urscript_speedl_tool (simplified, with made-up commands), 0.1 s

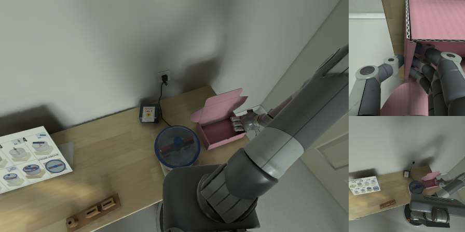R 396 841 501, -22 86 46, -94 -5 -35, 7, tips 0 -16 176, 30 14 178, 0 14 178, -30 14 179. Base. Head -4 57. Camera 901, 0 84 55, 100 0 0

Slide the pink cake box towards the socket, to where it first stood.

speedl(in_tool([-0.130, 0.065, 0.082, 0.00, 0.00, 0.00]), a=5)
rq_move(249)
set_thumb([0.000, 0.000, 0.000])
set_index([0.000, 0.000, 0.000])
set_middle([0.000, 0.000, 0.000])
set_ring([0.000, 0.000, 0.000])
set_base([0.000, 0.000, 0.00])
set_head([0.00, 0.00])
